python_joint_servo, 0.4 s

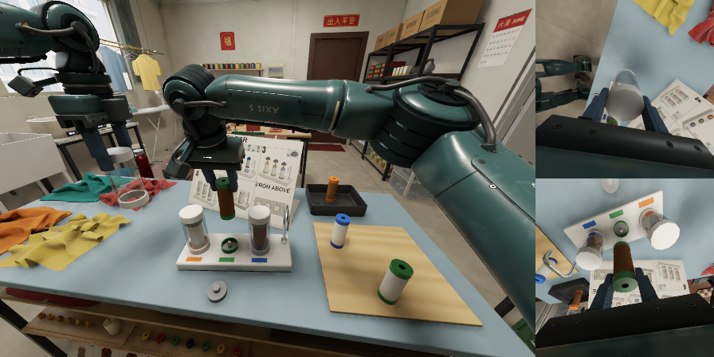R joints 117 0 -92 76 -84 94 -94, 487 59 227, 34 -7 -94, 20 98 0, 37. L joints 140 35 -125 73 -53 100 116, 494 270 297, 0 0 -100, 100 -4 0, 55. Torso joints 295. Base. Head -5 28. Camera 120 -8 432, 88 -8 -46, -9 -100 0
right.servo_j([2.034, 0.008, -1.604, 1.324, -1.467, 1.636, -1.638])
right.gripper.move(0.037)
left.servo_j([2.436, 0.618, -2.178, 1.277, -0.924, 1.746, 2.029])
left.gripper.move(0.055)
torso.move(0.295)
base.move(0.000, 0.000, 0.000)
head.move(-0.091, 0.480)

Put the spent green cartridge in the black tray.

right.servo_j([2.081, 0.165, -1.597, 1.335, -1.442, 1.676, -1.781])
right.gripper.move(0.001)
left.servo_j([2.436, 0.620, -2.179, 1.281, -0.925, 1.744, 2.030])
left.gripper.move(0.045)
torso.move(0.296)
